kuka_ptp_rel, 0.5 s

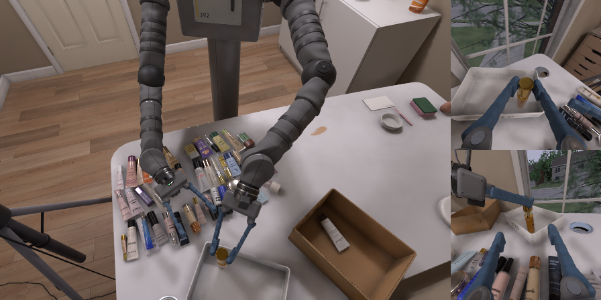R joints 45 -1 -32 39 -84 36 -99, 775 73 99, 60 77 -21, 79 -62 0, 100. L joints 70 25 -88 55 40 -25 -123, 862 169 140, 84 -22 -50, -26 -97 -1, 31. Camera 1012 218 818, -57 -13 -81, -20 98 -2

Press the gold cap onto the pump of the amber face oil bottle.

L: PTP_REL {A1 -0.38, A2 -0.29, A3 0.02, A4 -0.68, A5 -0.48, A6 0.60, A7 -0.03}
L: GRIP(0.7)
